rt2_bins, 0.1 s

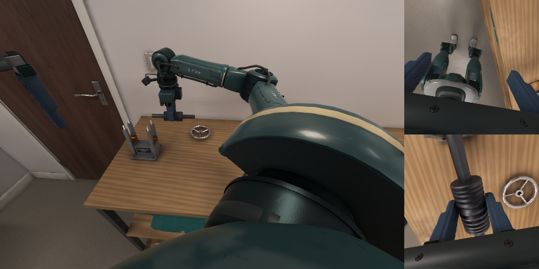R 481 -423 218, 0 0 -100, 55 -83 -1, 39. L 351 -33 445, 0 0 -100, 0 -100 0, 110. Base. Head -54 41. Camera 79 -69 572, 44 -61 -66, -81 -58 0

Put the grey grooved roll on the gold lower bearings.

0 146 143 132 129 127 127 200 128 128 128 128 128 128 0 128 128 128 128 128
